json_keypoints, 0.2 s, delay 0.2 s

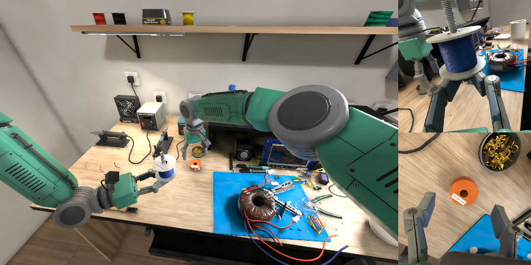R 594 76 78, 0 -1 -100, 42 -91 1, 79. L 407 143 160, 50 -87 0, -87 -50 0, 10. Base. Camera 132 12 531, 81 8 -59, 10 -99 0
{"right": {"points": [593.9, 76.8, 198.3, 572.9, 120.7, 77.9, 615.1, 30.8, 78.7]}, "left": {"points": [347.7, 247.6, 159.8, 394.1, 135.9, 160.3, 420.2, 150.8, 160.2]}, "base": [0.0, 0.0, 0.000]}

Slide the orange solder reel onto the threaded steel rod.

{"right": {"points": [591.8, 73.8, 176.2, 570.5, 118.7, 56.2, 612.7, 28.8, 56.3]}, "left": {"points": [347.6, 247.6, 159.9, 398.4, 138.5, 160.6, 415.8, 148.4, 160.5]}, "base": [0.0, -0.1, 0.000]}
